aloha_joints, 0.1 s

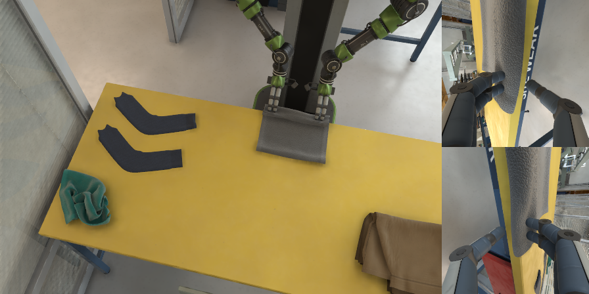R joints -60 -23 76 -24 -46 76, 309 -100 804, 87 -1 -50, 50 0 87, 32, tips 0 -25 145, 12 24 147, -12 24 147. L joints -60 -23 76 -25 -45 76, 311 98 804, 87 0 -50, -50 0 -87, 33, tips 0 26 145, 12 -24 147, -12 -25 146. Torso joints 829. Base. Camera 1325 -36 2328, -45 -14 -88, -23 97 -3
[-1.041, -0.396, 1.327, -0.432, -0.793, 1.324, 0.26, 0.000, 0.026, 0.145, 0.012, -0.024, 0.147, -0.012, -0.025, 0.146, -1.047, -0.398, 1.331, -0.427, -0.806, 1.332, 0.26, 0.000, -0.025, 0.145, 0.012, 0.024, 0.147, -0.012, 0.024, 0.147, 0.829, 0.000, 0.000, 0.000]

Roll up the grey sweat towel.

[-1.036, -0.401, 1.340, -0.426, -0.799, 1.312, 0.18, 0.000, 0.021, 0.145, 0.012, -0.019, 0.146, -0.012, -0.020, 0.146, -1.037, -0.401, 1.340, -0.423, -0.808, 1.318, 0.18, 0.000, -0.020, 0.145, 0.012, 0.019, 0.147, -0.012, 0.019, 0.147, 0.829, 0.000, 0.000, 0.000]
